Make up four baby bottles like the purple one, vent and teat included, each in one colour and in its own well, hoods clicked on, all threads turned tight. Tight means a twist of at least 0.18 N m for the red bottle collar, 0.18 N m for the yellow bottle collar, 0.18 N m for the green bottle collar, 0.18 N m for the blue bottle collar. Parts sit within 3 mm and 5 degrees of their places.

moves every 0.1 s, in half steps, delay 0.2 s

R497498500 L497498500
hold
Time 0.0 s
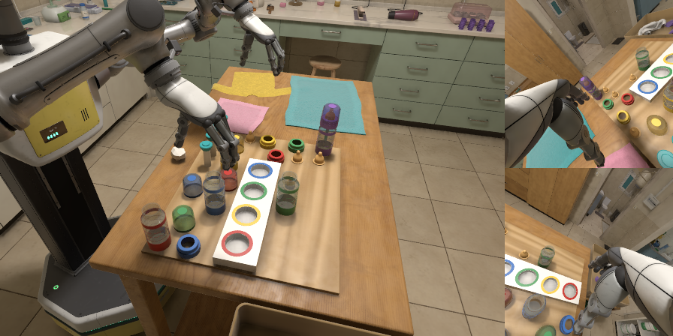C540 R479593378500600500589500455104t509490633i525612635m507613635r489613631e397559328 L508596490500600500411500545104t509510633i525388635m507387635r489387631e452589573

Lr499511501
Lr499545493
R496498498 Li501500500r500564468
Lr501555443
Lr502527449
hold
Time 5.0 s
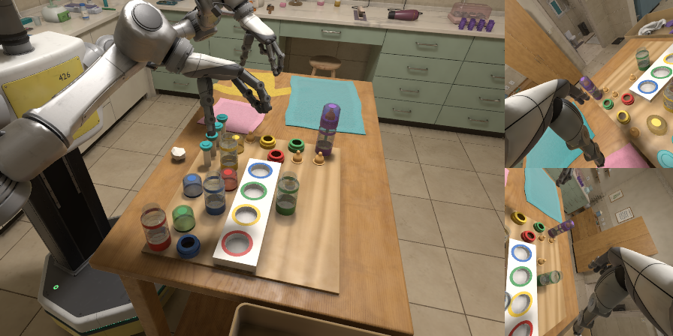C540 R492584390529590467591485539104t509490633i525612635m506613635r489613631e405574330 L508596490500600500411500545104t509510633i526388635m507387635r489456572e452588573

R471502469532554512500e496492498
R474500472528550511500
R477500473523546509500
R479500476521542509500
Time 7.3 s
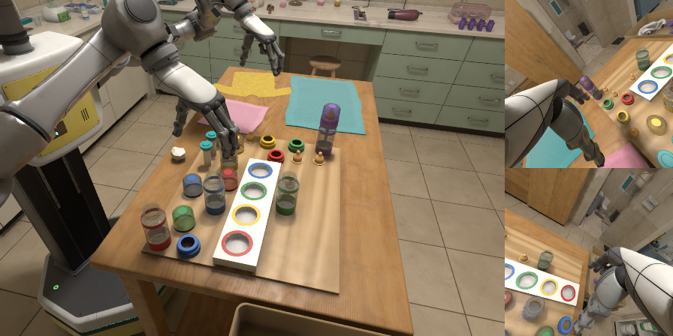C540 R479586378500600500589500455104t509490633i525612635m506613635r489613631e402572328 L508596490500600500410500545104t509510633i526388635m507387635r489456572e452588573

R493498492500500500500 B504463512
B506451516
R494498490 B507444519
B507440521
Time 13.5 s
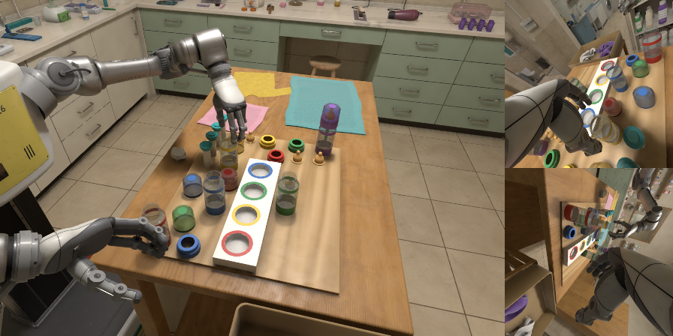C540 R460612321588542479515516598078t511504634i525598636m506598635r489599631e346580251 L486625440500600500445500583070t511493634i525407635m506406635r489457572e428611528

L498534501t501494500i500506500m500505500
L497524500i500505500m500505500
Lt501495500i500505500m500505500
L497502500t501496500i500505500m500505500
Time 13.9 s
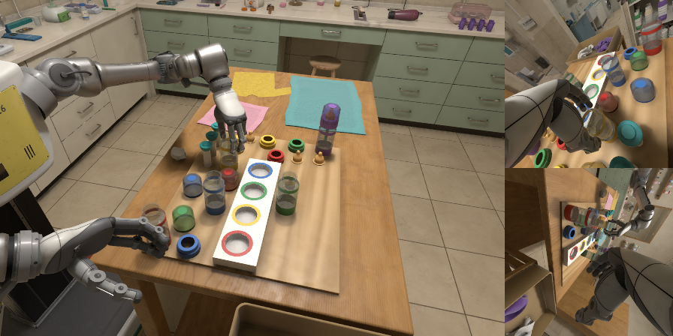C540 R460611321588542479515516598078t511504634i525598636m506598635r489599631e346580251 L486633440500600500445500583058t512487634i525414635m506412635r489457572e427615528

Lt501496500i500505500m500505500
Lt501496500i500504500m500505500
Lt500501500i500499500m500505500
Lm500505500
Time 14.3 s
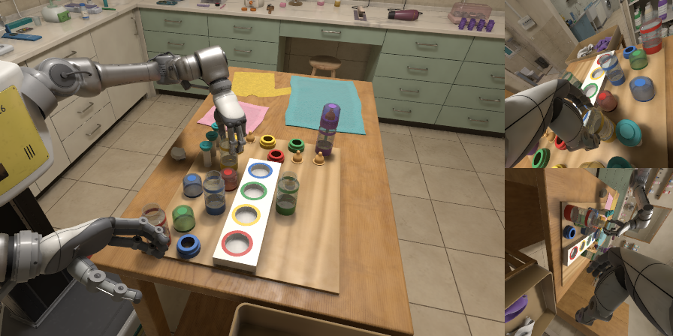C540 R460611321588542479515516598078t511504634i525598636m506598635r489599631e346580251 L486634440500600500445500583050t513485634i525418635m506419636r489457572e426615528

Lt500493500i500503500m500502499r500500499
L499494498t501483498i500508499m500505498r500500497
L499472496t502476496i499511498m500507497
L499446490t501479496m500509497r500500497
L503424476t501479496i499511498m500511497r500500497
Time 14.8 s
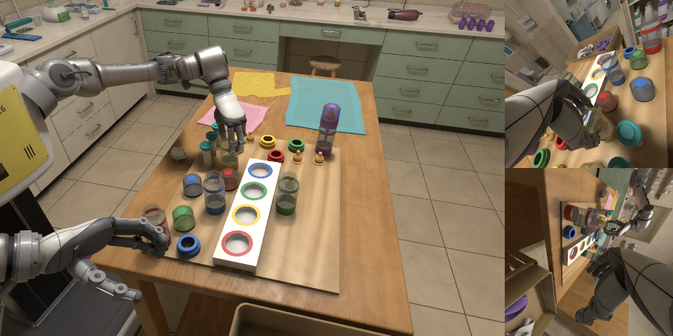C540 R460612321588542479515516598078t511504634i525598636m506598635r489599631e346580251 L486632439500600500445500583046t513482634i526419635m506419635r489457569e427614528

L509416458t501480496r500500497
R499498498 L517442430t501480496r500500497
L523478407t501479496r500499497
L523496395t501479496r500499497
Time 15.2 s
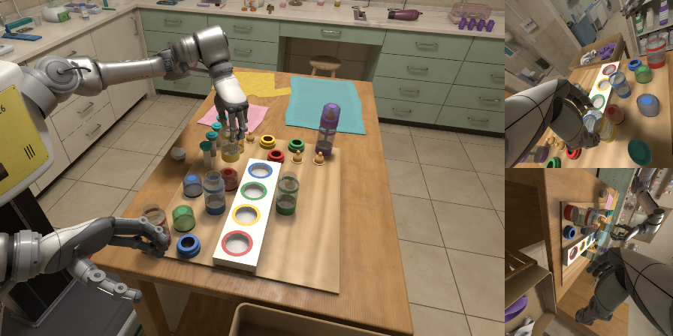C540 R460611321588542479515516598078t511504634i525598636m506598635r489599631e346580251 L489617430500600500445500583046t513482634i526420635m507420635r489456566e438608519

L523500395t501479496r500499497
L523508398t501479496r500499497
L523516398t501479496
L523522401t501479496r500499498
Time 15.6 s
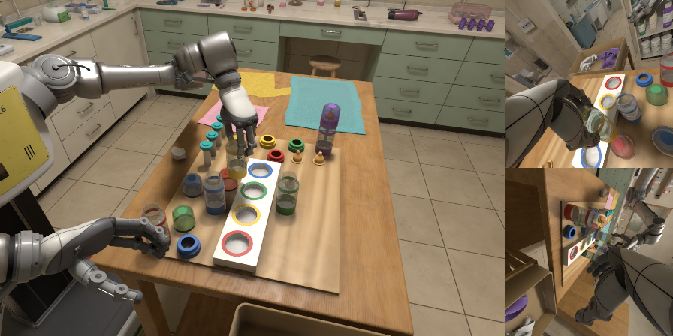C540 R461611321588542479515516598078t511504634i525598636m506598635r489599631e346580251 L494618408500600501445499583046t513482634i526420635m507420635r489455562e451610500

L521524405t501479496r500498499
L517528428t501479496
L509526452t501479496r500499500
L503516479t501479496
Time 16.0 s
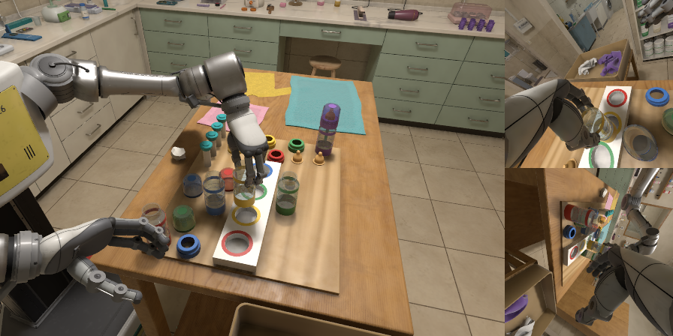C540 R461612321588542479515516598078t511504634i525598636m506598635r489599631e346580251 L499623389500600501445499584046t513482634i526420635m507420635r489453560e457612483

Lt501479496
Lt501479496
L500500503t502479496
Lt502479496
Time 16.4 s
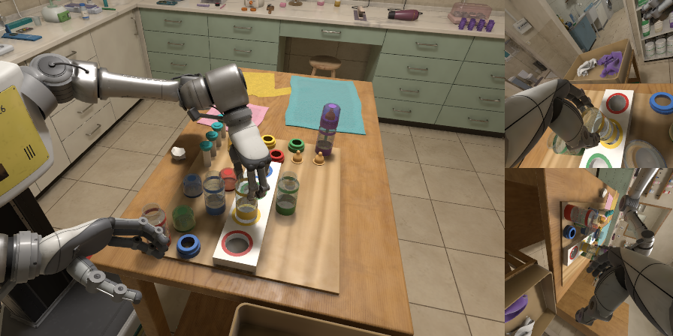C540 R460611321588542479515516598078t511504634i525598636m506598635r489599631e346580251 L500625386500600500445500583046t513482634i526420635m507420635r489453560e458614481

L497502503500498500500t502479496m500510498
L496504501t502479496
L497508503t502479496
L497508503t502479496
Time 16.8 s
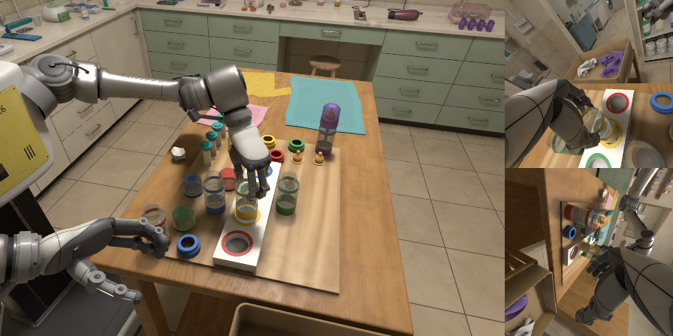C540 R460611321588542479515516598078t511504634i525598636m506598635r489599631e346580251 L500626386500600500444500583046t513482634i526420635m507420635r489453560e457614481

L497510503t502479496
L498510501t502479496
L498510501t502479496
L498510501t502479496
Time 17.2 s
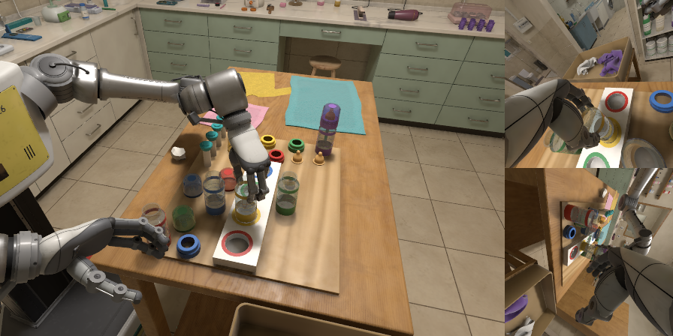C540 R460611321588542479515516598078t511504634i525598636m506598635r489599631e346580251 L500628386500600500444500583046t513482634i526420635m507420635r489453560e457616481

L497510500t502479496
L498508501t502479496
L498508501t502479496
L497508503t502479496
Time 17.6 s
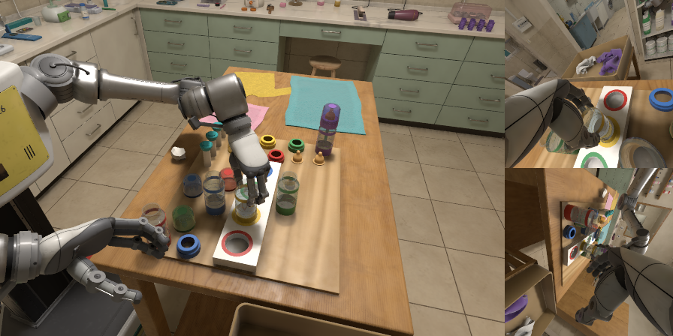C540 R460611321588542479515516598078t511504634i525598636m506598635r489599631e346580251 L500631386500600500444500583046t513482634i526420635m507420635r489453560e457617481

Lt502479496i498511498
Lt502479496
L498502501t502479496
Lt502479496
Lt501484498i499508499m500508498
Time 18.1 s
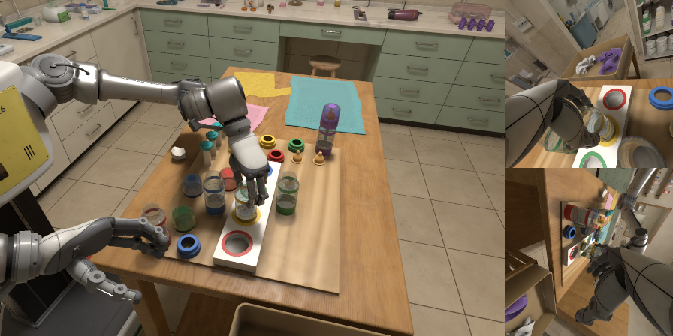C540 R460611321588542479515516598078t511504634i525598636m506598635r489599631e346580251 L500632386500600500444500583046t513482634i526420635m507420635r489453560e456618482

L498500501501502502500t500495500i500503500m500503500
Lt500501500i500499500m500499500
hold
L497500503500498500500i500499500m500499500
Lt500501500i500499500m500499500
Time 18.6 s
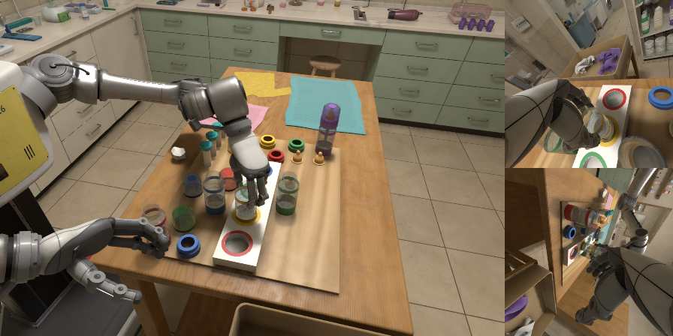C540 R460611321588542479515516598078t511504634i525598636m506598635r489599631e346580251 L500632386500600501445499583049t513484634i526418635m507418636r489453560e456618481

L498494501t500502500i500497500m500497500
L498478501t499506500i500492500m500491500r500501503
L497454500t499509500i500490500m500489500r500503507
L493426498t498510500i500489500m500488500r500503507
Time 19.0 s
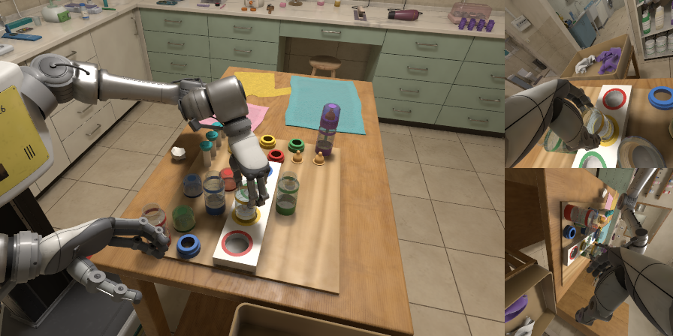C540 R460611321588542479515516598078t511504634i525598636m506598635r489599631e346580251 L500630386500600501444499583055t513486634i526415635m507415636r489453561e457617481

L480414496t499506500m500493500r500502507
L447440485
L411478471r500500503
L393500465
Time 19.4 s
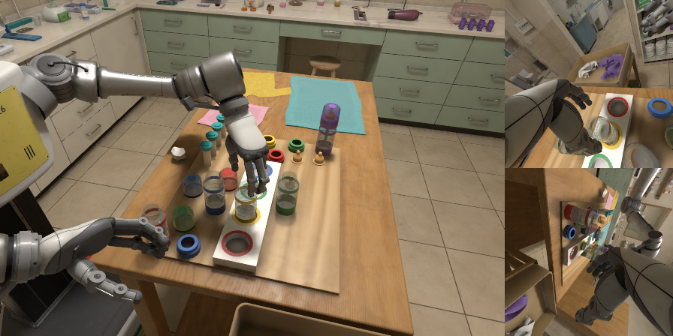C540 R460611321588542479515516598078t511504634i525598636m506598635r489599631e346580251 L495616384500600500444500583075t511495634i526404635m507404636r489456569e459609479

L389504463r500500501
L389504463
L392504463
L392504463
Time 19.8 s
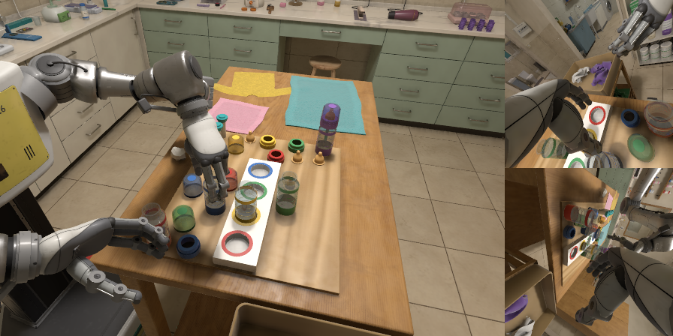C540 R460611321588542479515516598078t511504634i525598636m506598635r489599631e346580251 L472616376500600500444500583075t511495634i526404635m507404636r489456571e460611474

L396508465e506512445
L420516474e501520452
L450526485e498526476
L478520495
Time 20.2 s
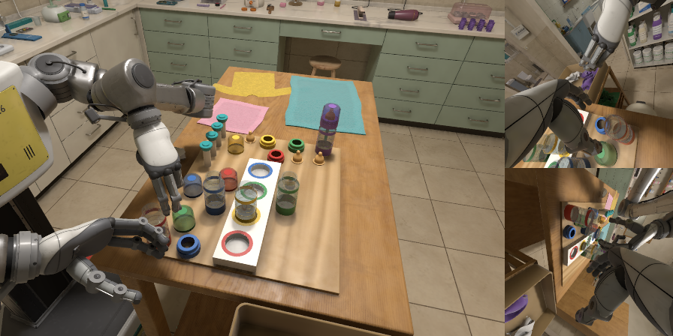C540 R460611321588542479515516598078t511504634i525598636m506598635r489599631e346580251 L451619369500600500444500583075t511495634i526404635m507404636r489456571e461613463

hold
hold
hold
hold
hold
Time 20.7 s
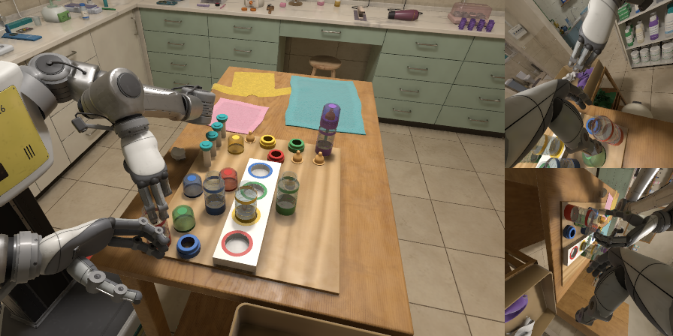C540 R460611321588542479515516598078t511504634i525598636m506598635r489599631e346580251 L449621368500600501444499583075t511495634i526404635m507404636r489456571e461615462

hold
L500500506
hold
L500498503
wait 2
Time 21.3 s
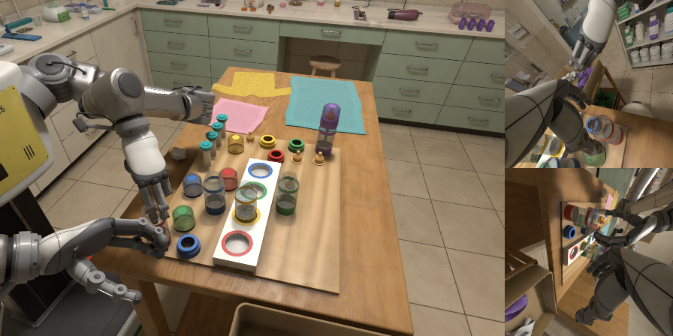C540 R460611321588542479515516598078t511504634i525598636m506598635r489599631e346580251 L449621368500600501444499583075t511495634i526404635m507404636r489456571e461615462

Le503486513
Le508450528
L497498503e510424539
Le507416542
Le502422533
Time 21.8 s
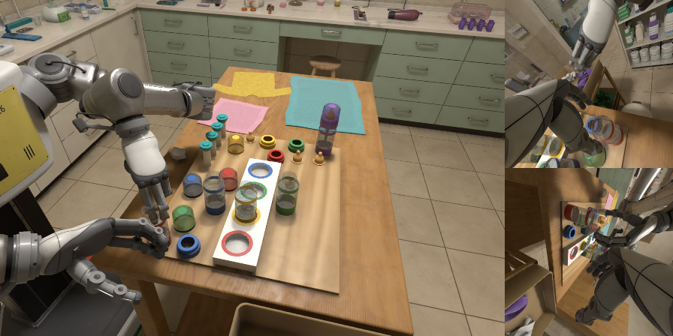C540 R460611321588542479515516598078t511504634i525598636m506598635r489599631e346580251 L449621368500600501444499583075t511495634i526404635m507404636r489456571e462605467

Le500452521
hold
hold
hold
